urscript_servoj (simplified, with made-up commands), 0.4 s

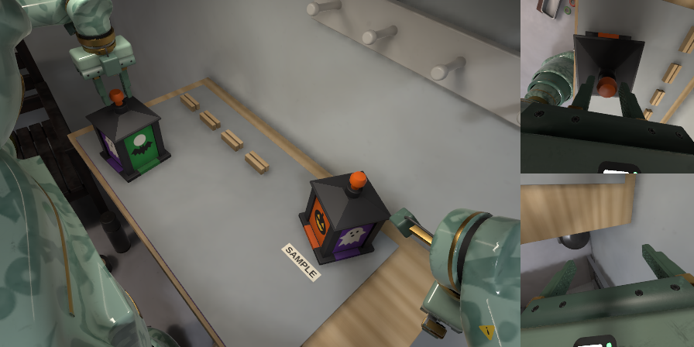R joints 93 68 -70 118 -144 113 -89, 506 -343 244, 43 -10 -90, 89 19 41, 110. L joints 58 88 -35 129 -128 128 84, 345 390 214, 1 0 -100, 100 -2 1, 41. Torso joints 300. Base. Camera 162 -286 695, 46 47 -76, 76 -65 6
right: servoj([1.6311, 1.1820, -1.2133, 2.0654, -2.5210, 1.9654, -1.5581])
right: rq_move(0)
left: servoj([1.0181, 1.5296, -0.6110, 2.2473, -2.2340, 2.2268, 1.4741])
left: rq_move(160)
set_torso([0.300])
set_base([0.000, 0.000, 0.0000])

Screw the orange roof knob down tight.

left: servoj([0.9781, 1.5236, -0.5669, 2.2456, -2.2482, 2.2446, 2.3278])
set_base([0.000, 0.000, -0.0002])
